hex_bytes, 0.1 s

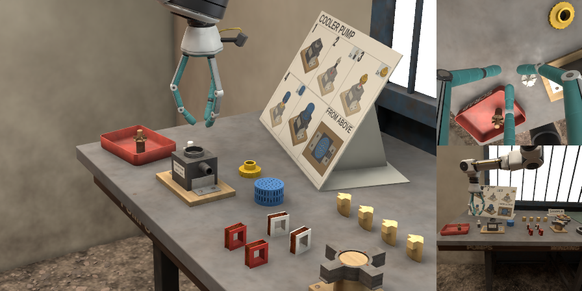R -34 521 1454, 0 100 0, -43 0 -90, 28, tips 0 -21 199, 18 10 199, -17 10 200. Camera 609, 0 37 93, 100 0 0

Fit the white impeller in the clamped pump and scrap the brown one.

800800800800800800D72800800800800800800800800800
